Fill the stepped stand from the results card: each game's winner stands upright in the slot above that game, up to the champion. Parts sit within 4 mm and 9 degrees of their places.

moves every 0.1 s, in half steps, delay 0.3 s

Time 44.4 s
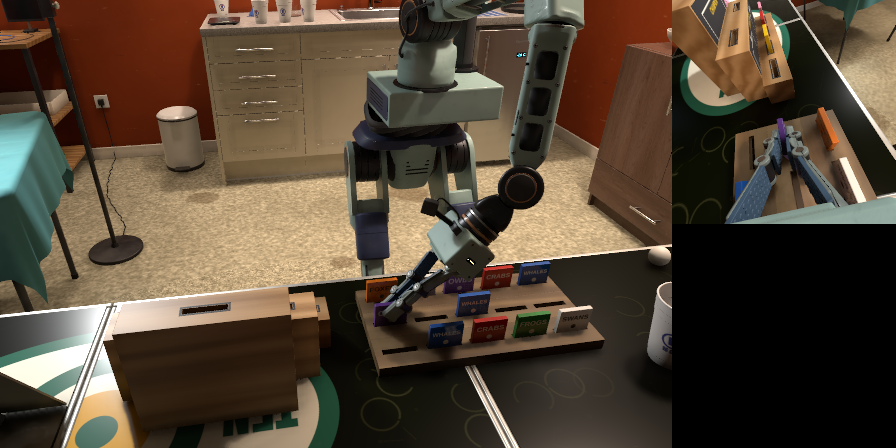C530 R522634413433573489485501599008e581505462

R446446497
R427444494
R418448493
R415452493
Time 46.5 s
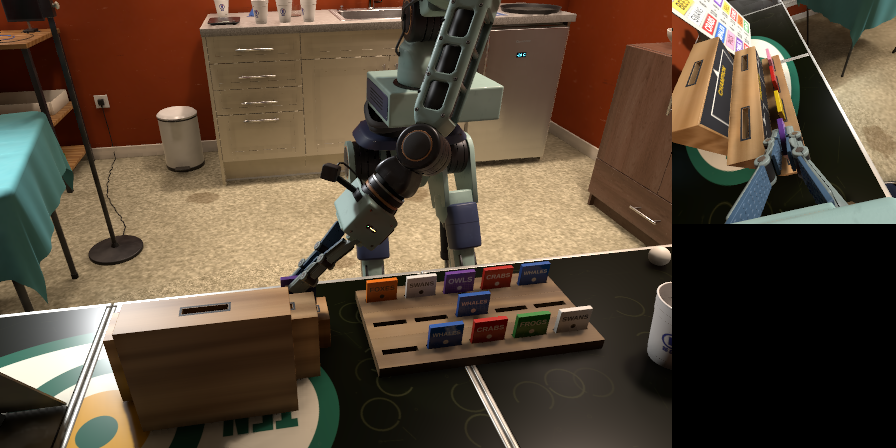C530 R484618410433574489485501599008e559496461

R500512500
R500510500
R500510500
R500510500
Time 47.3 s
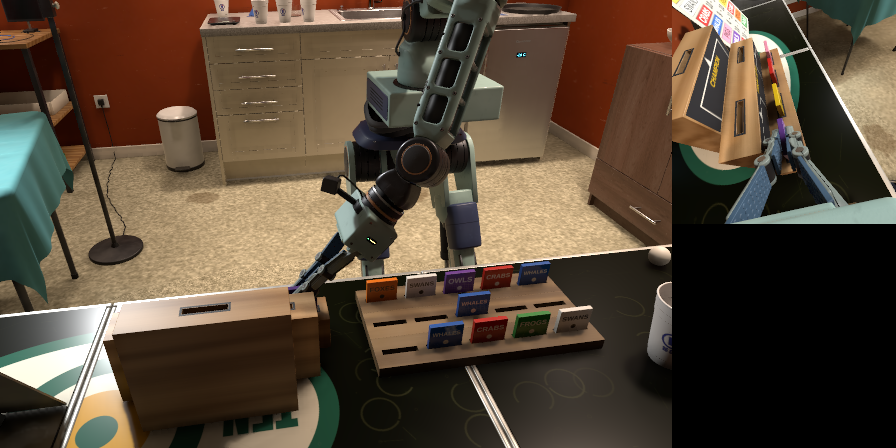C530 R484623410434574489485501599008e558500459

hold
R500502500500500500510
R500502500500500500507
hold
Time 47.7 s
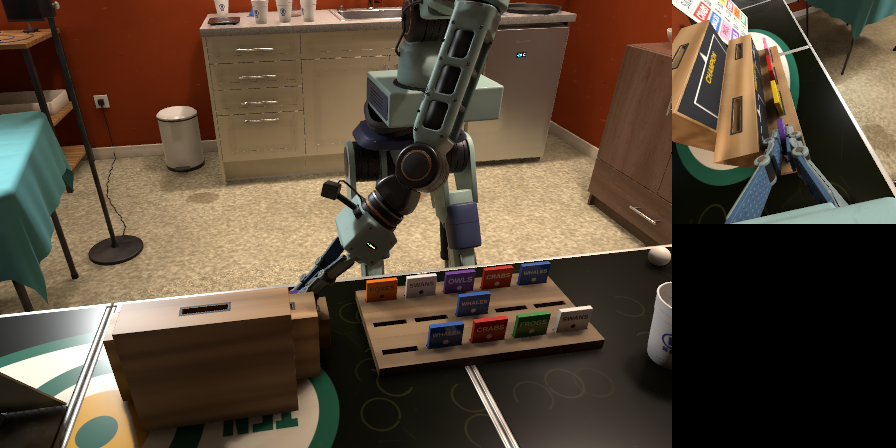C530 R484624410434574489485501599008e559501459

hold
hold
hold
R501480501
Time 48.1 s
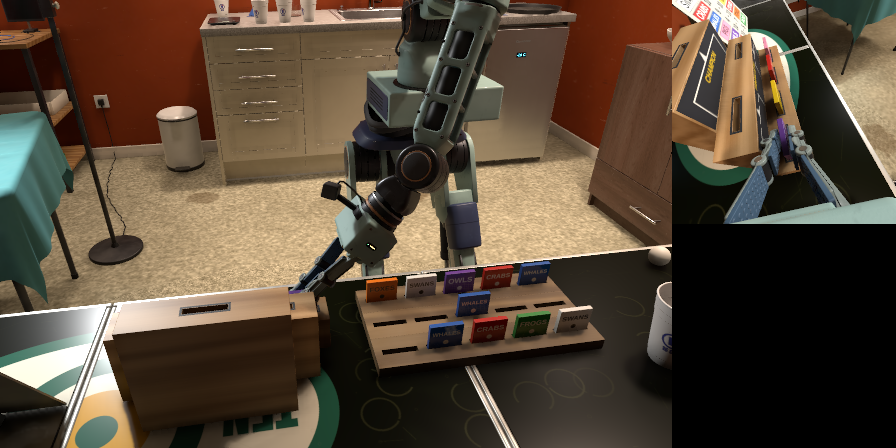C530 R484625410434574489485501599015e559501459

R501458501
R504436501
R510428502
R533436496
R558454494500500503515
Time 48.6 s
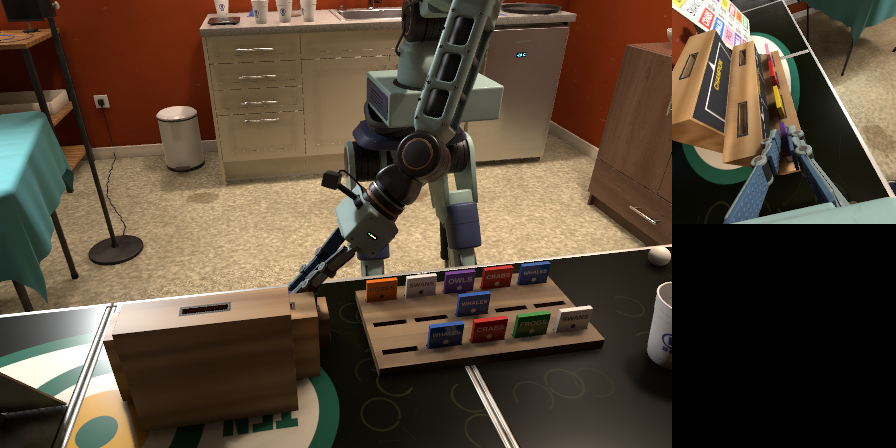C530 R484617410434574489485501599015e558494462

R586476491e549486516
R603494491500502503500
R608510490500502503500
R609518489500500503500
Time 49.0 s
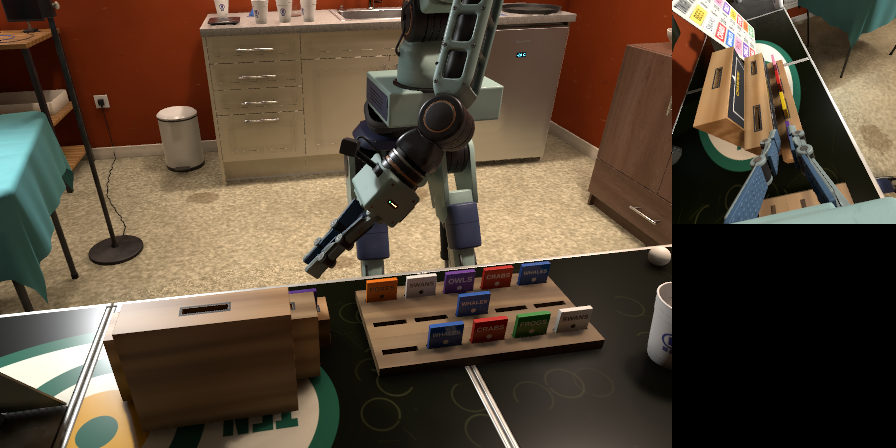C530 R496606409433574488484501599026e563486467

R610522490501500504500
R609524489500500503500
R609526489500500503500
R608526490500500503500
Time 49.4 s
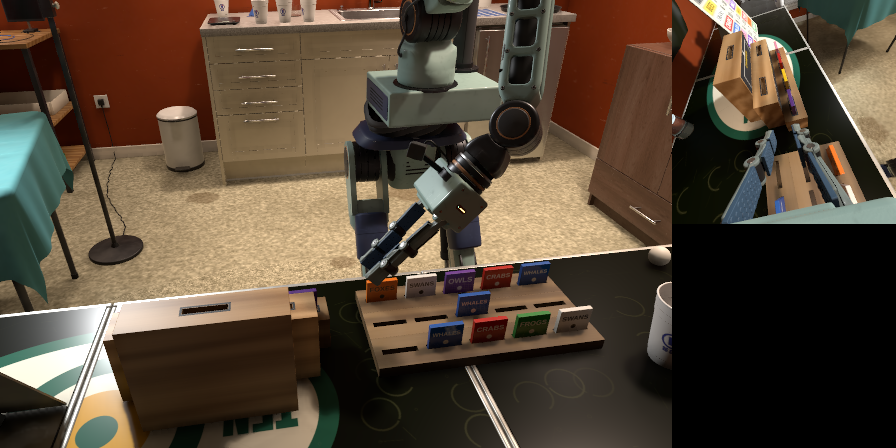C530 R520609407431572489485501599030e575489468

R608526490500500503500
R608528490
R599528490499500501500
R584528491
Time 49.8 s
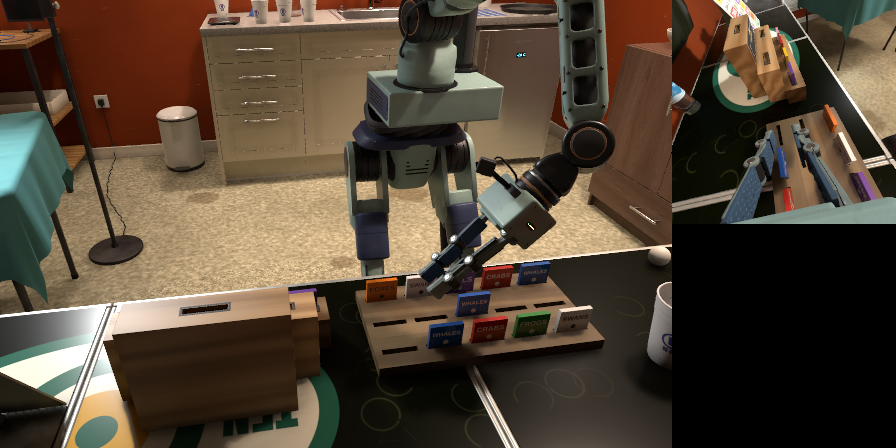C530 R543615405430570489485501599030e585497467

R561526494499500501500
R538522496
R517512497500498500500
hold
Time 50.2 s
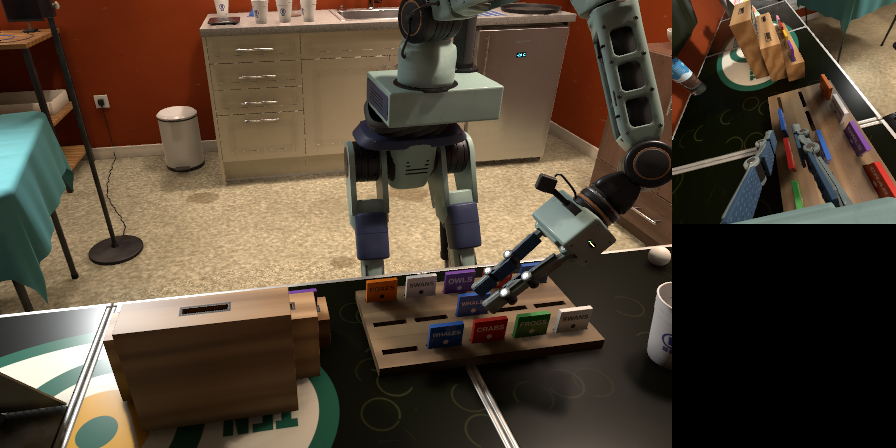C530 R562620403429569489486501599030e593507467

R500500500
hold
R500504500
R492520500
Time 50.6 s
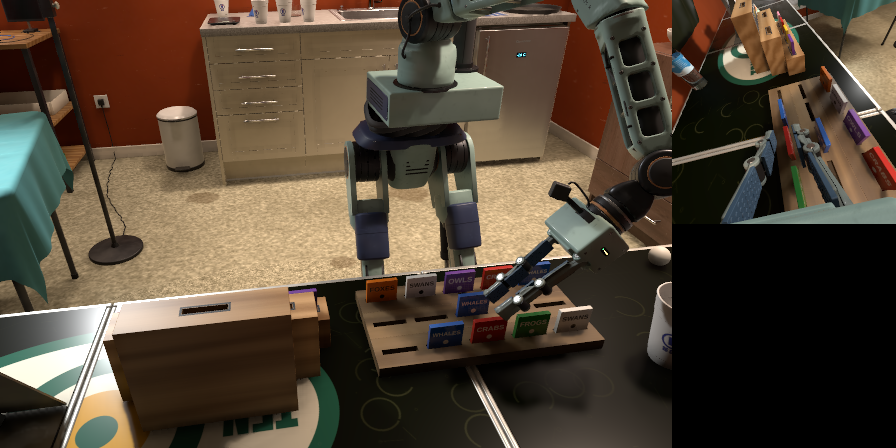C530 R564622403429569489485501599030e594509467

R486538500
R487548498
R493546499
R496536501
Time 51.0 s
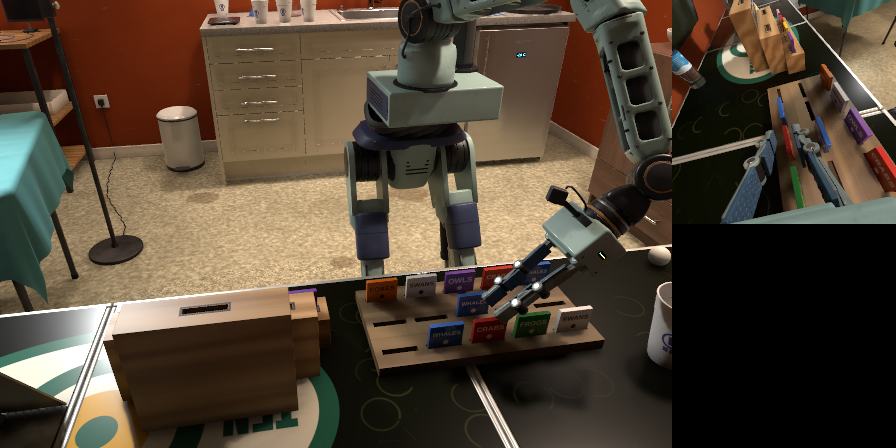C530 R562626403429569489485501599030e594512466

R500522500e508518500
hold
hold
hold
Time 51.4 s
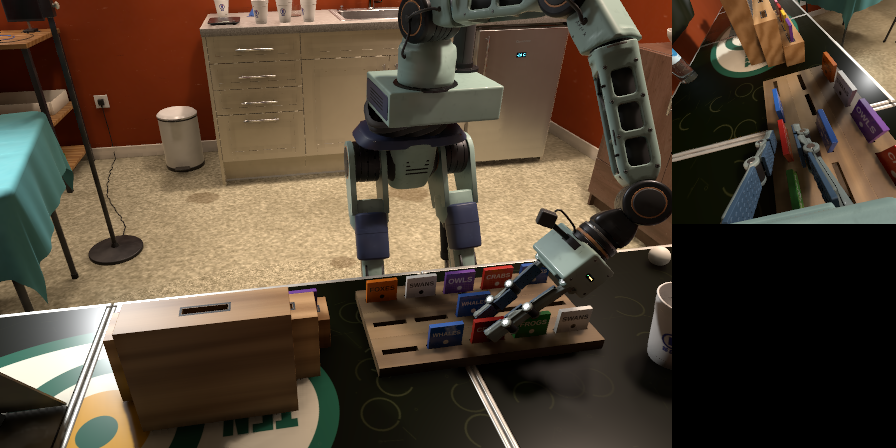C530 R561634403429569489485501599030e595518464

R500500500500500500470
hold
hold
hold
hold
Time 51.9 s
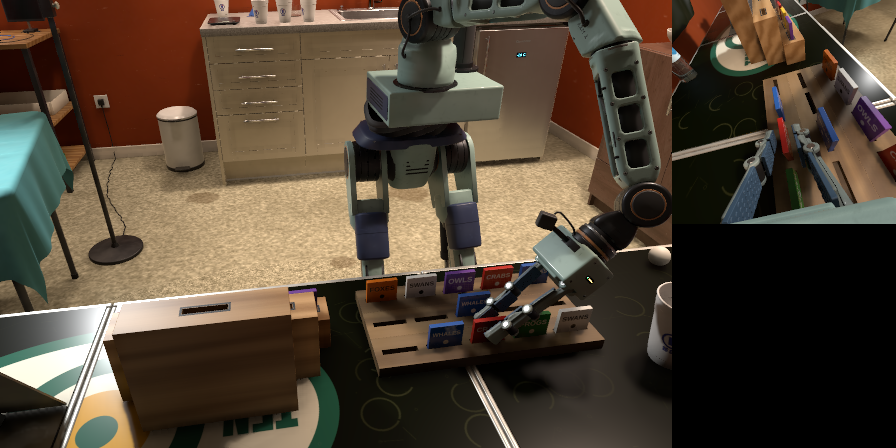C530 R562634403429569488485501599027e595519465

hold
hold
hold
hold
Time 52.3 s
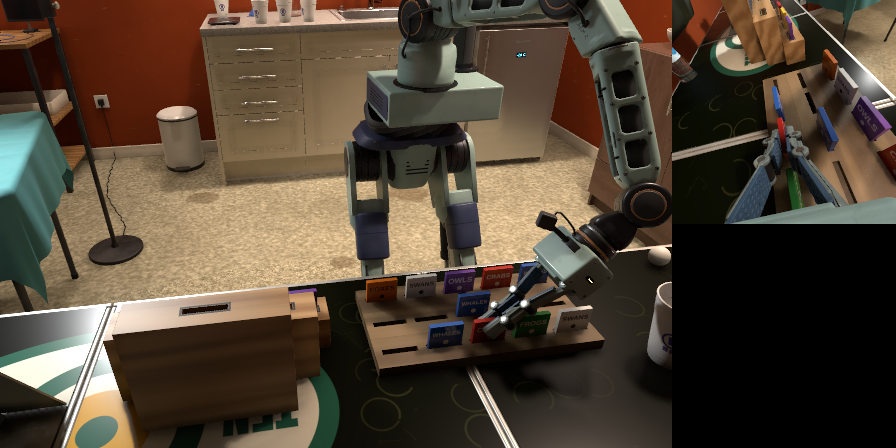C530 R562634403429569488485501599008e595519465

hold
R500482500
R499460501
R496434501
R487422501
R462422501
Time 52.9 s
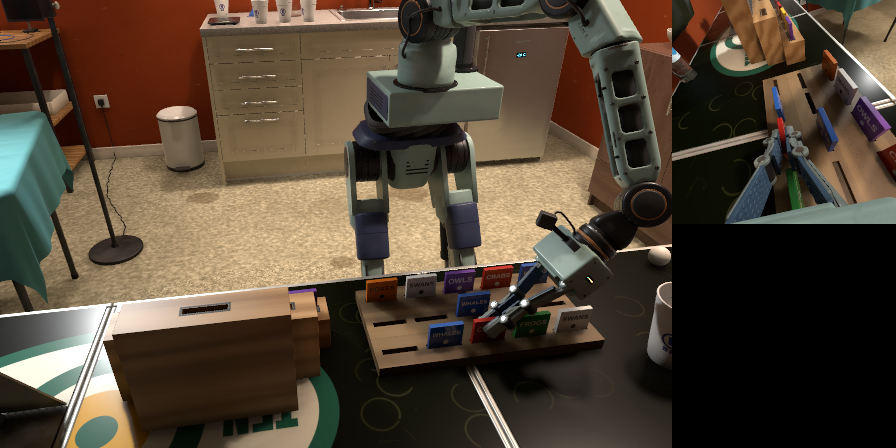C530 R561632403429569488485501599008e595515465

R436430504
R414446503
R402458503
R395472502
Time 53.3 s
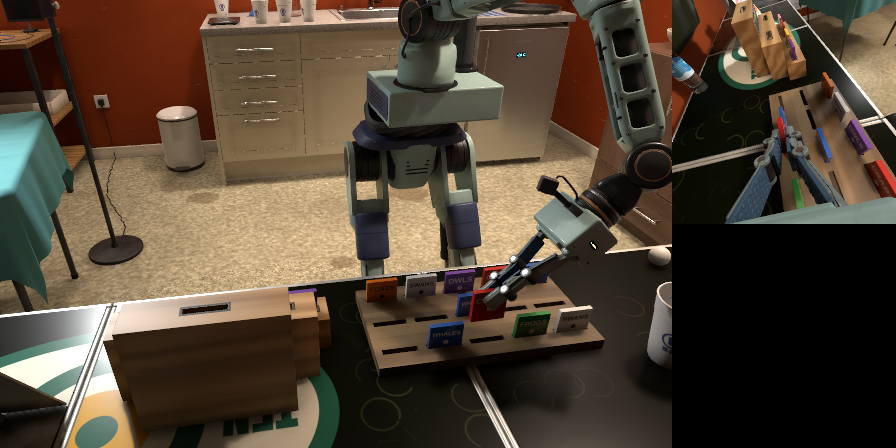C530 R556616403429569488484501599008e590500468

R391478500
R390482499
R393484496
R390484496e456490492
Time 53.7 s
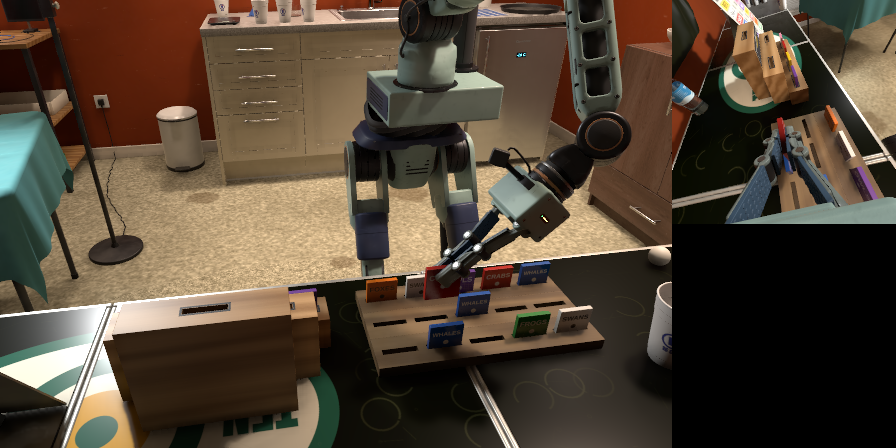C530 R534608403429569488485501599008e580492468

R393484493e456492492
R394484492500500500500e451494492
R390484487e445498489
R394486486
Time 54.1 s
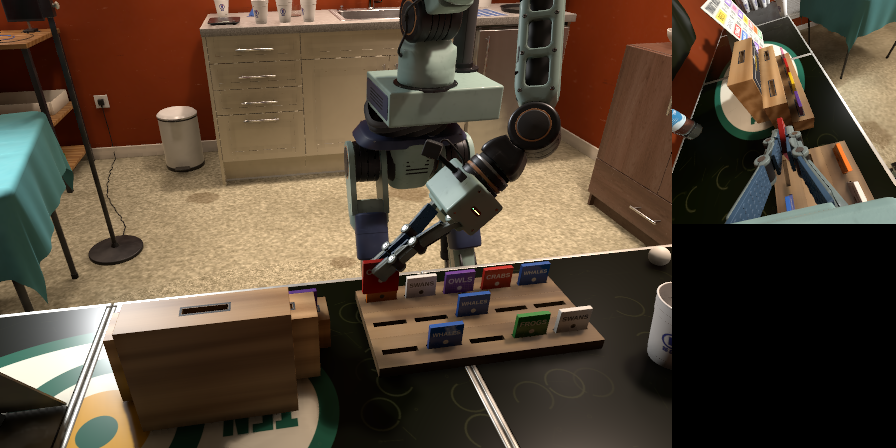C530 R510604403429569489485501599008e570489467

R393486485
R394486483
R393484482
R393484479
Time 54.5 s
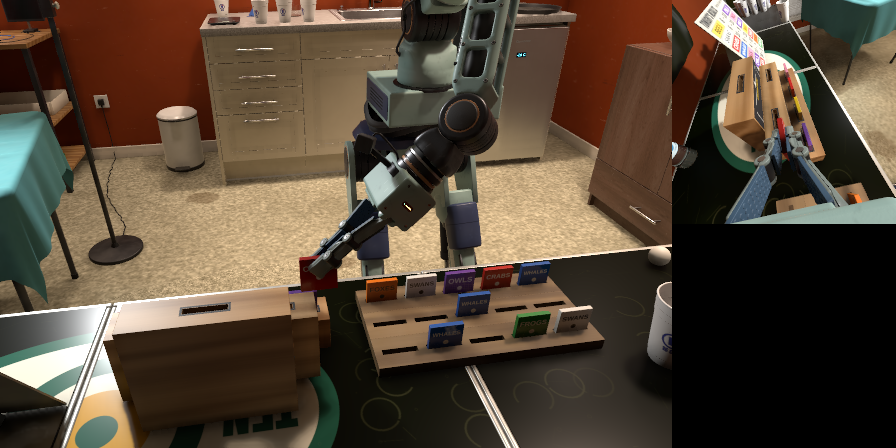C530 R487601400429569489485501599008e557490464

R393486476
R393488473
R394490472
R397500472
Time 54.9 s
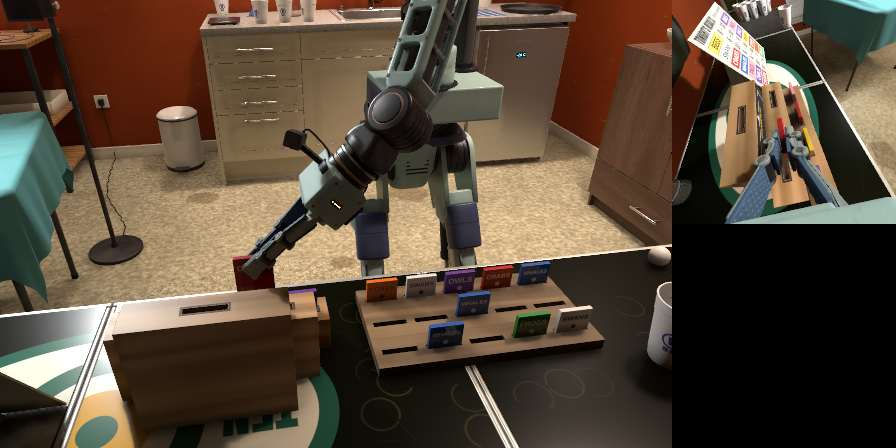C530 R464598396429569489485500599008e542493463

R407510473
R432522479
R458530485
R483526491
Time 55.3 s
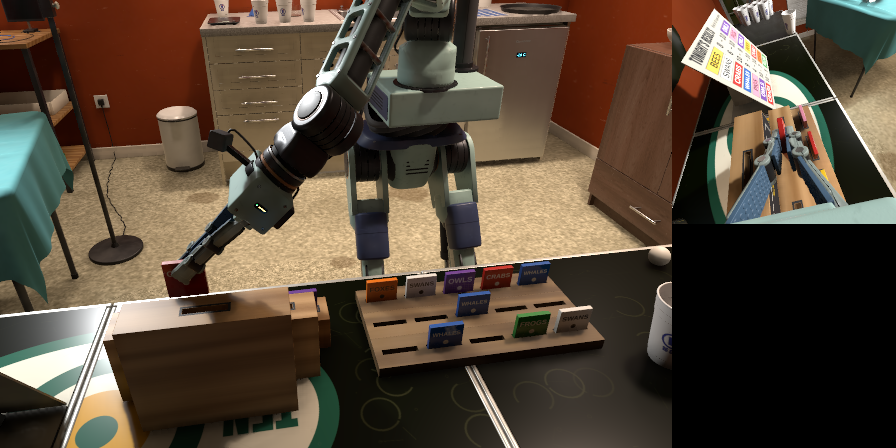C530 R441597390429569489486500599008e525502462

R497516494
hold
hold
hold
